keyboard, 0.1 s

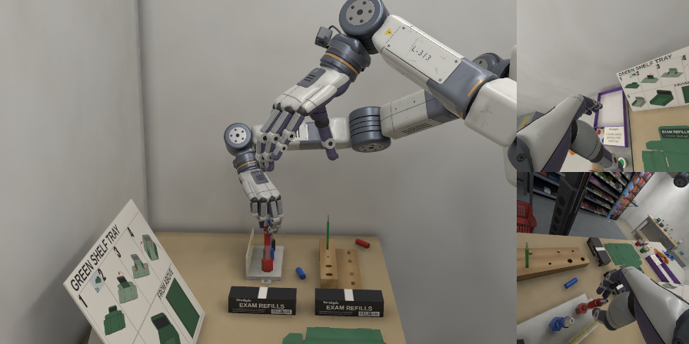R 20 589 1612, 0 100 0, 54 0 -84, 25, tips 15 27 124, 24 67 125, 7 67 126, -10 41 66, -21 39 60. L 60 267 1032, 0 100 0, 92 0 40, 96, tips 15 12 123, 21 -106 124, 4 -106 125, -13 -107 122, -28 -104 102. Base. Camera 718, 0 27 96, 100 0 0

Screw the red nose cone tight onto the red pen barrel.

R> a1 r2 s2 x1 thumb 0 1 0 index 0 -1 0 middle 0 -1 0
